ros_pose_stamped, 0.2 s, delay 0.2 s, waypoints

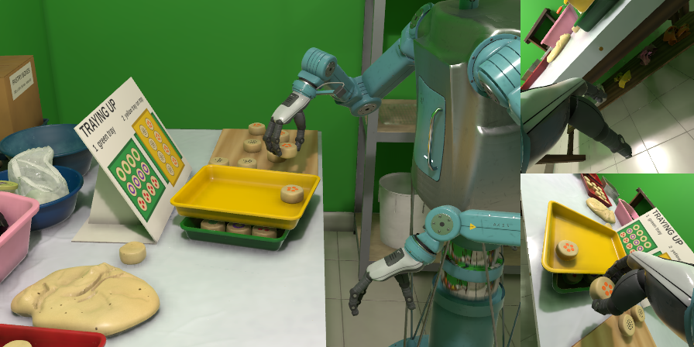R 443 -142 901, 0 0 -100, 87 49 0, 43, tips 15 18 124, 21 75 125, 4 76 125. L 275 240 695, 0 0 -100, -100 0 0, 96, tips 15 12 123, 21 -106 124, 4 -106 125. Base. Camera 560 1309 1449, -3 -92 -39, -100 4 -1
right_pose: {position: {x: 0.4433, y: -0.1425, z: 0.9010}, orientation: {x: -0.503, y: -0.864, z: 0.000, w: 0.001}}
right_gripper: {position: 0.0426}
right_thumb: {thumb_x: 0.0153, thumb_y: 0.0179, thumb_z: 0.1242}
right_index: {index_x: 0.0214, index_y: 0.0751, index_z: 0.1250}
right_middle: {middle_x: 0.0041, middle_y: 0.0758, middle_z: 0.1250}
left_pose: {position: {x: 0.2751, y: 0.2401, z: 0.6954}, orientation: {x: -0.707, y: 0.707, z: 0.001, w: 0.000}}
left_gripper: {position: 0.0960}
left_thumb: {thumb_x: 0.0152, thumb_y: 0.0120, thumb_z: 0.1231}
left_index: {index_x: 0.0212, index_y: -0.1056, index_z: 0.1242}
left_middle: {middle_x: 0.0041, middle_y: -0.1062, middle_z: 0.1253}
base: {forward: 0.0000, left: 0.0000, turn_left: 0.000}

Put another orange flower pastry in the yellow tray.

right_pose: {position: {x: 0.4678, y: -0.0911, z: 0.8993}, orientation: {x: -0.517, y: -0.856, z: -0.001, w: 0.000}}
right_gripper: {position: 0.0273}
right_thumb: {thumb_x: 0.0160, thumb_y: 0.0263, thumb_z: 0.1232}
right_index: {index_x: 0.0213, index_y: 0.0698, index_z: 0.1242}
right_middle: {middle_x: 0.0040, middle_y: 0.0744, middle_z: 0.1243}
left_pose: {position: {x: 0.2751, y: 0.2402, z: 0.6954}, orientation: {x: -0.707, y: 0.707, z: 0.000, w: 0.000}}
base: {forward: -0.0002, left: 0.0000, turn_left: 0.000}
